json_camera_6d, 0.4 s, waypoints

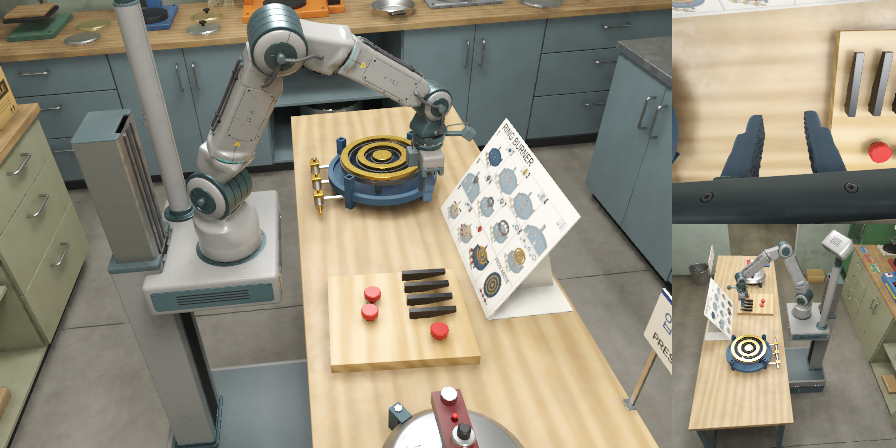R 205 -76 1285, 5 80 60, 11 59 -80, 33. Base. Camera 922, -5 -80 -60
{"arm": {"position": [0.205, -0.076, 1.285], "rotation": [0.993, -0.101, 0.057, 0.106, 0.594, -0.798], "gripper": 0.033}, "base": [0.000, 0.000, 0.000]}

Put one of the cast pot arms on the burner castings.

{"arm": {"position": [0.182, 0.077, 1.268], "rotation": [0.998, -0.059, 0.004, 0.039, 0.600, -0.799], "gripper": 0.028}, "base": [0.000, 0.000, 0.000]}
